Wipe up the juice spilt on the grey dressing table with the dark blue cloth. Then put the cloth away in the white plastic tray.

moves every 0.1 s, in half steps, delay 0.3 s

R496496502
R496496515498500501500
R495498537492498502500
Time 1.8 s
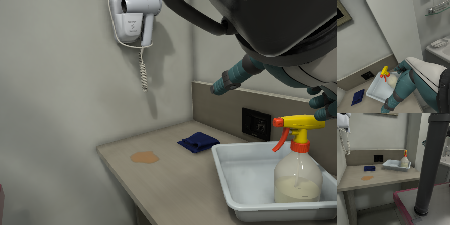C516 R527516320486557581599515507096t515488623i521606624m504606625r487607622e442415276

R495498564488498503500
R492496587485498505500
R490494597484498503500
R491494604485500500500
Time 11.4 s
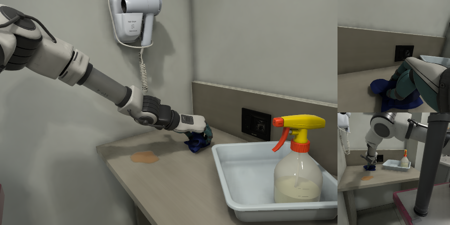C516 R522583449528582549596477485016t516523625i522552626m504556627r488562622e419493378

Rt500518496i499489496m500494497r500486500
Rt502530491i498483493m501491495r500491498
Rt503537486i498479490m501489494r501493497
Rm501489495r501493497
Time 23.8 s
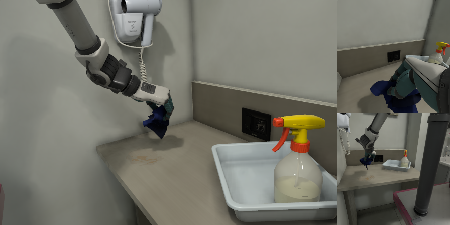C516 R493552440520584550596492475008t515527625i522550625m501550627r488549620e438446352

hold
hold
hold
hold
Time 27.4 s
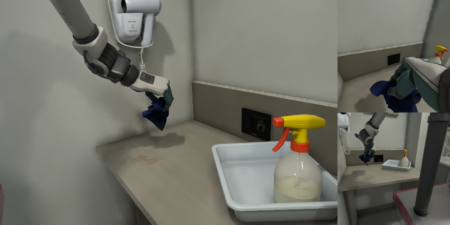C516 R493548440520584550596492475008t515527625i522550625m501550627r488549620e437445350

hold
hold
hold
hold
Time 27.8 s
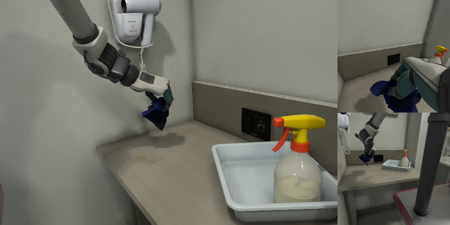C516 R493548440520584550596492475008t515527625i522550625m501550627r488549620e437445350

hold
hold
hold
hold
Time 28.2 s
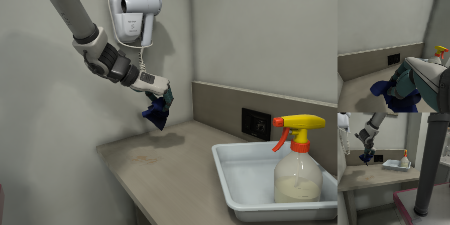C516 R493548440520584550596492475008t515527625i522550625m501550627r488549620e437445350

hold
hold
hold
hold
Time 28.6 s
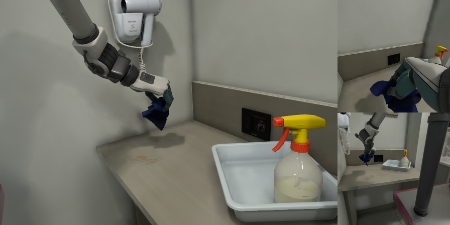C516 R493548440520584550596492475008t515527625i522550625m501550627r488549620e437445350

R497500495
R494518483
R490538469
R488554455
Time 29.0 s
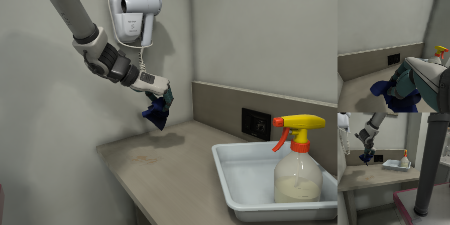C516 R493548440520584550596492475008t515527625i522550625m501550627r488549620e437444350

R485566445
R485570443
R485572443
R484572446
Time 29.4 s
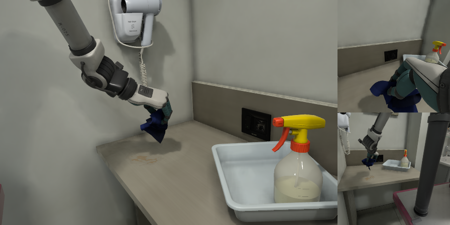C516 R490562429520584550596492475008t515527625i522550625m501550627r488549620e435446352

R486570451
R491562467
R492548484
R481528491
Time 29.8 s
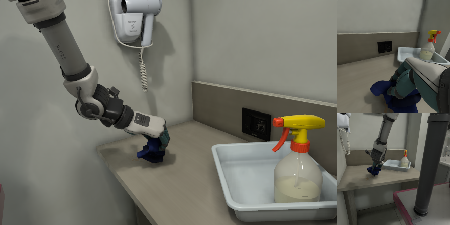C516 R487577419520584550596492475008t515527625i522550625m501550627r488549620e433452358

R463508495
R435504506
R417506521
R410506533
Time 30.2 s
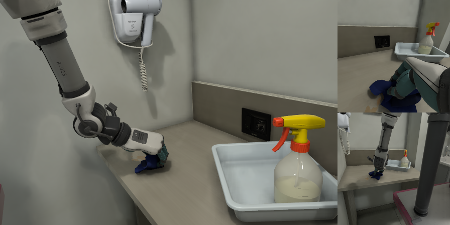C516 R484583417520584550596492474007t515527625i522550625m502550627r487550620e431456361

R417504541
R436504543
R460506538
R496504529
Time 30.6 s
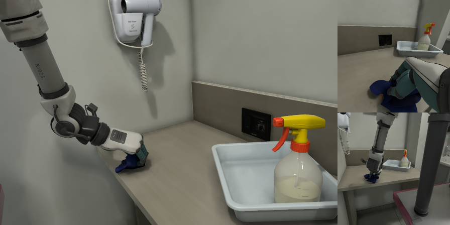C516 R467583423520584550596492474007t515527625i522550625m502550627r487550620e423457362

R528504518
R560504501
R580504483
R588502470e533500500
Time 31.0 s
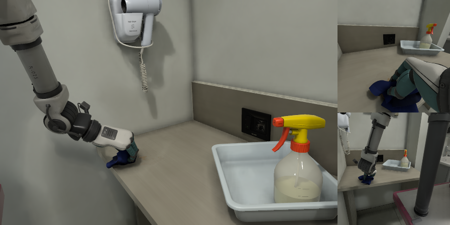C516 R467583429520584550596492475007t515527625i522550625m502549626r488548619e423459363

R580502463
R563504460
R537504465
R503502474r500501501
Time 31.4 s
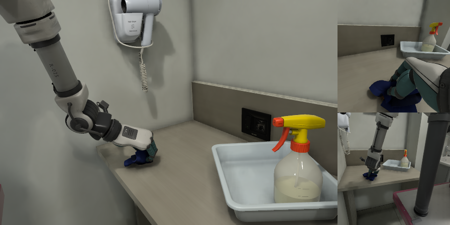C516 R484583423519584550596493475007t515527625i522550625m502549626r488548619e431458362

R472502487
R441504505
R419504520
R411504532
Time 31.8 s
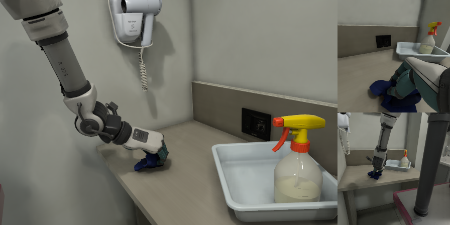C516 R484583419520584550596492475007t515527625i522550625m502550627r488549620e431457361

R417504541
R434504544
R459504541
R497504528
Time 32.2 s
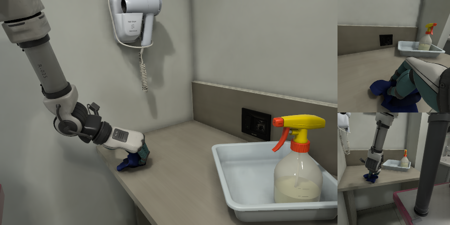C516 R466583426520584550596492475007t515527625i522550625m502550627r488549620e424458362

R527504516
R560502501
R584502485
R589502469r500501501
